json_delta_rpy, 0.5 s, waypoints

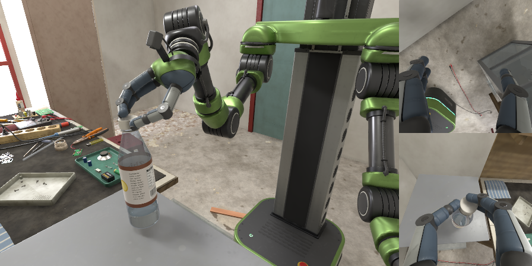R 810 -43 1107, 81 -11 -57, 0 -98 19, 18, tips 0 -17 144, 12 9 143, -12 26 147. L 668 438 528, 11 2 -99, 81 -58 8, 126, tips 0 75 145, 12 -74 147, -12 -74 147. Camera 1022 308 1247, -68 -62 -40, -67 74 -1

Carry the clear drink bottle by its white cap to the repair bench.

{"right": {"position": {"x": -1.2, "y": -59.8, "z": 22.9}, "rotation": {"roll": 0.2, "pitch": 0.3, "yaw": -4.2}, "grip": 0.06, "thumb": {"thumb_x": 0.0, "thumb_y": 1.9, "thumb_z": -0.3}, "index": {"index_x": 0.0, "index_y": 6.7, "index_z": 2.0}, "middle": {"middle_x": 0.0, "middle_y": -12.2, "middle_z": -3.5}}, "left": {"position": {"x": -0.1, "y": -0.2, "z": 0.2}, "rotation": {"roll": 0.1, "pitch": -0.1, "yaw": 0.0}}}
